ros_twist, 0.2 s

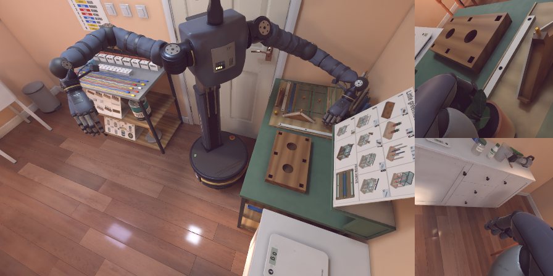R 160 -620 358, 0 0 -100, 100 0 0, 96, tips 15 -12 123, 21 106 124, 4 106 125, -13 107 122, -28 104 102. L 489 448 63, 0 0 -100, -19 98 0, 45, tips 15 -10 125, 22 -71 125, 4 -68 125, -12 -66 122, -28 -67 109. Base. Camera 872 -435 913, -57 23 -79, 46 88 -8

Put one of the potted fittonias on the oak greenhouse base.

right_twist: {linear: {x: 0.000, y: 0.000, z: 0.000}, angular: {x: 0.00, y: 0.00, z: 0.00}}
right_gripper: {position: 0.096}
right_thumb: {thumb_x: 0.000, thumb_y: 0.000, thumb_z: 0.000}
right_index: {index_x: 0.000, index_y: 0.000, index_z: 0.000}
right_middle: {middle_x: 0.000, middle_y: 0.000, middle_z: 0.000}
right_ring: {ring_x: 0.000, ring_y: 0.000, ring_z: 0.000}
right_little: {little_x: 0.000, little_y: 0.000, little_z: 0.000}
left_twist: {linear: {x: -0.001, y: 0.000, z: 0.020}, angular: {x: 0.00, y: 0.00, z: 0.00}}
left_gripper: {position: 0.029}
left_thumb: {thumb_x: -0.001, thumb_y: -0.008, thumb_z: -0.001}
left_index: {index_x: 0.000, index_y: 0.000, index_z: 0.000}
left_middle: {middle_x: 0.000, middle_y: 0.000, middle_z: 0.000}
left_ring: {ring_x: 0.000, ring_y: 0.000, ring_z: 0.000}
left_little: {little_x: 0.000, little_y: 0.000, little_z: 0.000}
cmd_vel: {linear: {x: 0.000, y: 0.000}, angular: {z: 0.00}}
